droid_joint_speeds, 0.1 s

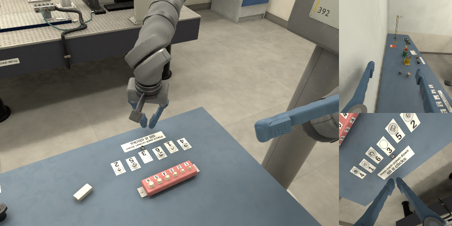R joints 88 13 -111 61 -116 101 -38, 608 -135 38, -12 -22 -97, 83 -56 2, 6. L joints 44 -13 25 122 140 125 103, 646 303 345, 90 -11 -41, -14 -99 -5, 124. Camera 865 368 558, -42 -64 -65, -86 50 6

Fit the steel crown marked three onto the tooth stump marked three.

[-0.04, -0.27, -0.05, -0.56, 0.23, 0.13, -1.04, 0.94, 0.00, 0.00, 0.00, 0.00, 0.00, 0.00, 0.00, 0.00]
